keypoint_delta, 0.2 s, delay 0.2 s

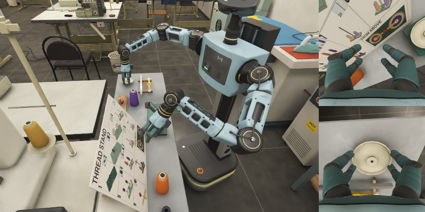R -233 728 1135, 0 100 0, -5 0 100, 77, tips 18 -46 131, 19 48 131, -19 47 131, -19 -47 131. L -41 624 522, -46 88 -11, 51 37 78, 46, tips 19 31 131, 19 -31 131, -19 -31 131, -19 31 131. Base. Camera 754, 0 66 76, 100 -1 0

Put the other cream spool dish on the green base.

R572448444529500521472500479t500509500i500484501m500486500r500515501 L501499500500501500500501500t500500500i500500500m500500500r500500500 B500500500
